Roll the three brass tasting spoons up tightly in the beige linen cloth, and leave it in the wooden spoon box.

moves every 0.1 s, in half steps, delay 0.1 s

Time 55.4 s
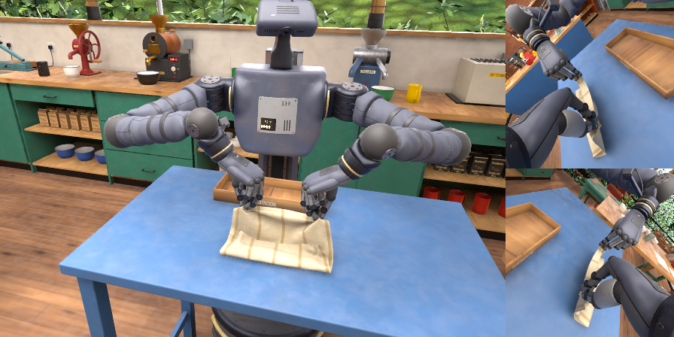C524 R498604435500600500597500476000t515536625i524546624m507548626r490543556l478542551e411576481 L539604424500600500597500475000t515462626i524453625m508451627r490457556l478458551e625574458

R482506440 L484506441
R484516441 L484514441e459494475
R487524445e518502485 L485524444
R486532450 L487532448
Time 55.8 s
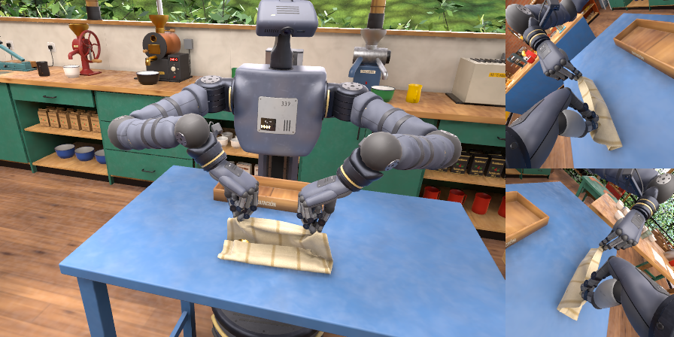C524 R495606421500600500597500476000t515536625i524546624m507548626r490543556l478542551e416576477 L535606410500600500597500475000t515462626i524453625m508451627r490457556l478458551e614573451

R486538457 L489540453
R490548463 L489546461
R493548470 L492548467
R494548480 L494548475
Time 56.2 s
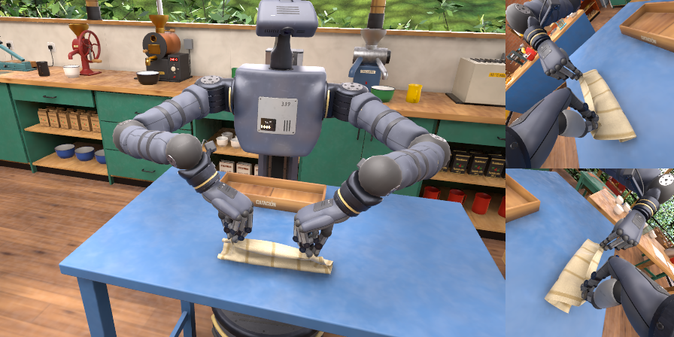C524 R492613412500600500597500476000t515536625i524546624m507548626r490543556l478542551e419579475 L533613401500600500597500475000t515462626i524453625m508451627r490457556l478458551e607575449

R496540488 L495540485
R499528495 L498526492
R500514500 L500516496
R500506500
